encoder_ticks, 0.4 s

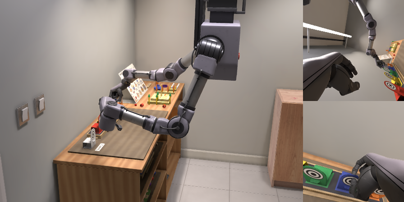R joints 42 18 44 29 -52 -2, 674 -418 112, 2 26 -97, 98 -20 -3, 0, tips 15 38 108, 21 52 110, 5 45 63, -12 43 55, -28 40 51. L joints 14 15 92 107 -67 -109, 557 112 259, 62 -68 -40, 21 63 -74, 19, tips 14 -30 124, 22 -63 125, 5 -64 125, -11 -40 66, -27 -38 59. Torso joints 686. Base. Camera -37 1751 853, 20 -93 -31, -98 -21 0
2520,2250,2551,2378,1454,2029,0,15,38,108,21,52,110,5,45,63,-12,43,55,-28,40,51,2206,2220,3096,3260,1287,813,19,14,-30,124,22,-63,125,5,-64,125,-11,-40,66,-27,-38,59,686,0,0,2048

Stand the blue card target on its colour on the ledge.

2519,2250,2550,2379,1455,2028,7,15,29,109,22,62,110,5,44,68,-12,41,60,-28,39,55,2206,2220,3096,3260,1287,814,18,15,-29,124,22,-63,125,5,-64,125,-11,-40,66,-27,-38,59,686,0,0,2048
